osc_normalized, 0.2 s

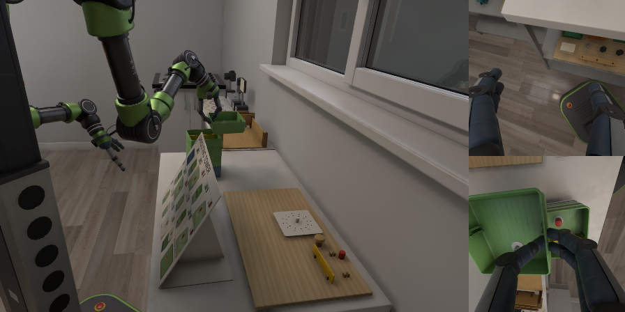R 547 -198 1138, 8 -8 -99, -69 71 -11, 0, tips 0 -7 145, 12 7 147, -12 7 146. L 360 132 947, 51 -19 -84, -60 -77 -19, 126, tips 0 75 145, 12 -74 147, -12 -74 147. Base. Camera -433 -860 1513, 80 44 -41, 50 -86 5

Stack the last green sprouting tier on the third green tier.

[-0.085, 0.152, -0.031, -0.002, 0.006, 0.057, 1.00, 0.000, 0.000, 0.000, 0.000, 0.000, 0.000, 0.000, 0.000, 0.000, 0.000, 0.000, 0.000, 0.000, 0.000, 0.000, -1.00, 0.000, 0.000, 0.000, 0.000, 0.000, 0.000, 0.000, 0.000, 0.000, 0.000, 0.000, 0.000]
